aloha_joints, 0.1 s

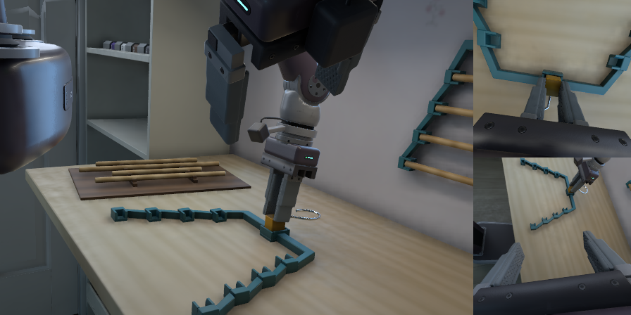R joints 38 5 24 132 56 51 -11, 303 -195 280, 23 64 -73, 92 10 37, 94. L joints -4 71 -2 82 4 38 9, 493 145 46, -17 -3 -98, -14 99 -1, 23. Torso joints 837. Base. Camera 131 -526 315, 37 90 -23, 93 -37 7
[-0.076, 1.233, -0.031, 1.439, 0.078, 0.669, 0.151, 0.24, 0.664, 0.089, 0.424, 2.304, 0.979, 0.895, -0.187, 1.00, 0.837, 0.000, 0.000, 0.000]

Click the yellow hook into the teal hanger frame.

[-0.077, 1.258, -0.026, 1.420, 0.079, 0.654, 0.150, 0.00, 0.665, 0.088, 0.425, 2.305, 0.978, 0.895, -0.188, 1.00, 0.837, 0.000, 0.000, 0.000]
